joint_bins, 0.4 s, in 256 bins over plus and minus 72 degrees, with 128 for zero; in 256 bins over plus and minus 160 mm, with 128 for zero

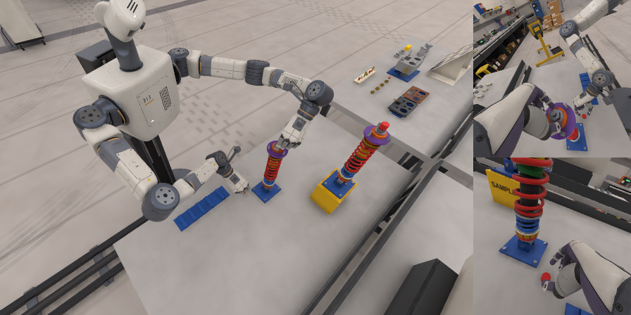R joints 71 16 -110 100 22 -73 133, 517 34 56, 12 32 -94, 94 -34 0, 21, tips 15 22 124, 15 72 125, 6 43 74, -10 40 66, -21 39 60. L joints 89 22 -68 52 114 -96 -48, 612 100 365, -26 0 -97, -2 100 1, 17, tips 15 -24 124, 15 -70 125, 6 -43 71, -10 -41 62, -21 -39 56. Torso joints 688. Base. Camera 721 -455 987, -28 54 -80, 87 49 3

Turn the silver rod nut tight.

128 128 128 128 128 129 128 57 128 128 128 128 128 128 128 128 128 128 128 128 128 128 128 127 153 121 177 101 170 213 47 128 128 128 128 128 128 128 128 129 128 128 129 128 128 130 129 128 128 128
